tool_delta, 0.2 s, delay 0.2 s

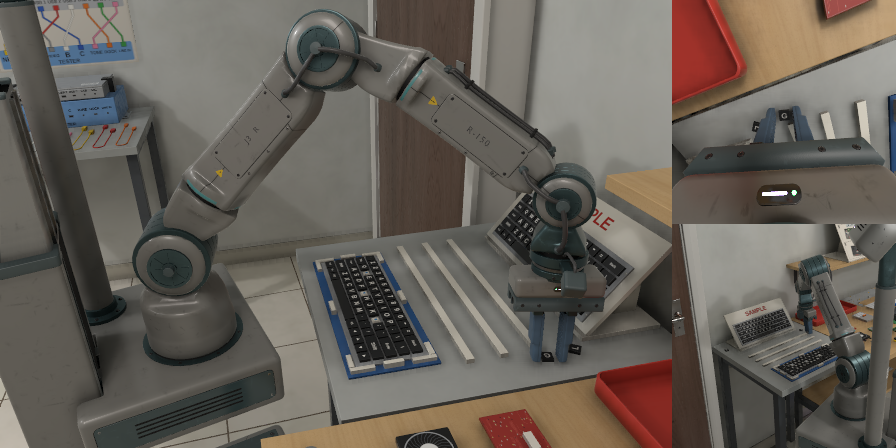R 268 503 605, 0 99 -10, -100 0 8, 24. Base. Camera 518, -2 44 90, 100 5 0

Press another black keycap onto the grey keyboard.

R499500501500500500488 B500500500
